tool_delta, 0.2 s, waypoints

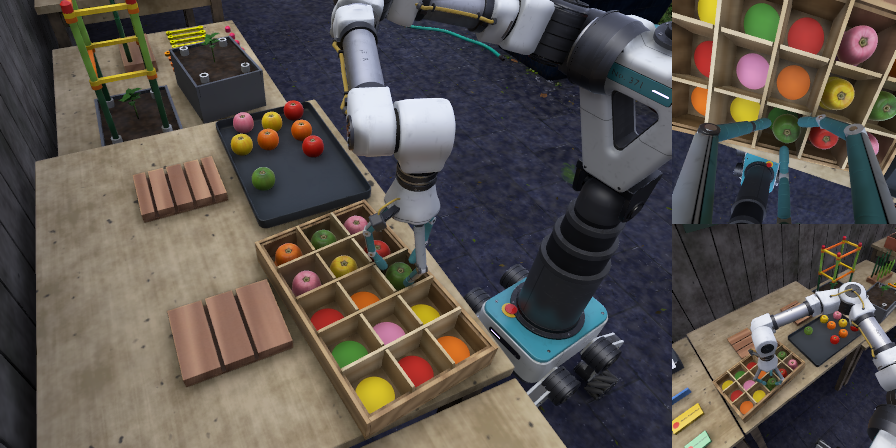R 120 671 552, 0 100 -1, -26 1 97, 48, tips 0 -29 199, 27 15 199, -27 16 199. Base. Camera 736, 0 71 70, 100 -1 0

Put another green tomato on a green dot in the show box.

R499502500502502492492t500504500i496498500m504497500 B500500500
